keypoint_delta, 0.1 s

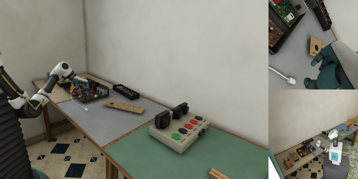R -326 415 959, 27 92 -28, 73 0 68, 18, tips 15 24 124, 15 70 125, 7 44 75, -10 40 66, -21 40 59. Base. Camera 522, 2 35 94, 100 -5 0

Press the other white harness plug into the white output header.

R504527480512488478519489484t500500500i500500500m500500500r500500500l500500499 B500500500
